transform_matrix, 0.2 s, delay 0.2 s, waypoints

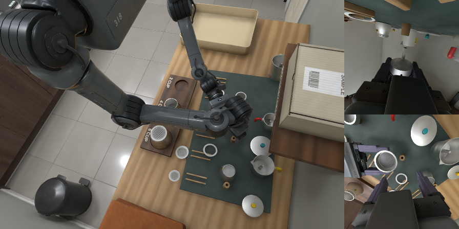R 428 -95 159, 0 4 -100, 82 -58 -2, 81. L 422 -32 111, 67 -74 -5, 74 67 0, 56. Base. Camera 412 -432 970, -26 38 -89, 93 34 -13
right matrix: 0.579 0.815 0.001 0.428 0.814 -0.579 0.039 -0.095 0.033 -0.022 -0.999 0.159; gripper: 0.081
left matrix: -0.032 0.743 0.669 0.422 0.039 0.669 -0.742 -0.032 -0.999 0.002 -0.051 0.111; gripper: 0.056
base: 0.000 0.000 0.000

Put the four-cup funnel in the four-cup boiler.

right matrix: 0.754 0.657 0.001 0.424 0.657 -0.754 0.000 -0.037 0.001 0.001 -1.000 0.159
left matrix: -0.041 0.745 0.666 0.423 0.051 0.667 -0.743 -0.033 -0.998 0.003 -0.065 0.111; gripper: 0.047
